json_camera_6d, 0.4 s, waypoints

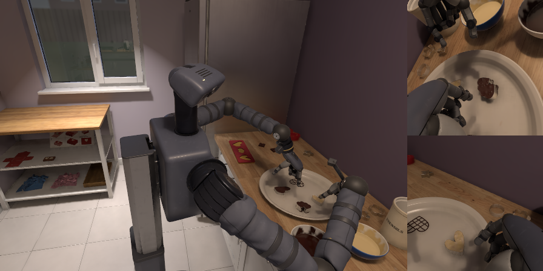R 510 237 950, -29 54 79, 86 -21 46, 42, tips 15 8 124, 15 86 126, 6 43 74, -10 40 66, -21 39 59. L 378 197 1056, -21 83 52, -87 -40 29, 71, tips 15 12 123, 15 -104 124, 6 -44 75, -10 -40 66, -21 -39 60. Base. Camera 764, 2 -89 -45
{"right": {"position": [0.510, 0.237, 0.950], "rotation": [-0.413, -0.815, 0.407, 0.864, -0.208, 0.459], "gripper": 0.042, "thumb": [0.015, 0.008, 0.124], "index": [0.015, 0.086, 0.126], "middle": [0.006, 0.043, 0.074], "ring": [-0.010, 0.040, 0.066], "little": [-0.021, 0.039, 0.059]}, "left": {"position": [0.378, 0.197, 1.056], "rotation": [-0.444, 0.394, -0.805, -0.872, -0.397, 0.288], "gripper": 0.071, "thumb": [0.015, 0.012, 0.123], "index": [0.015, -0.104, 0.124], "middle": [0.006, -0.044, 0.075], "ring": [-0.010, -0.040, 0.066], "little": [-0.021, -0.039, 0.060]}, "base": [0.000, 0.000, 0.000]}

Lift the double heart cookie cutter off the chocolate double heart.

{"right": {"position": [0.457, 0.309, 1.046], "rotation": [-0.383, -0.822, 0.421, 0.883, -0.192, 0.429], "gripper": 0.040, "thumb": [0.015, 0.009, 0.124], "index": [0.015, 0.085, 0.126], "middle": [0.006, 0.043, 0.074], "ring": [-0.010, 0.040, 0.066], "little": [-0.021, 0.039, 0.059]}, "left": {"position": [0.365, 0.212, 1.062], "rotation": [-0.473, 0.388, -0.791, -0.857, -0.413, 0.309], "gripper": 0.071, "thumb": [0.015, 0.012, 0.123], "index": [0.015, -0.105, 0.124], "middle": [0.006, -0.044, 0.075], "ring": [-0.010, -0.040, 0.066], "little": [-0.021, -0.039, 0.060]}, "base": [0.000, 0.000, 0.000]}
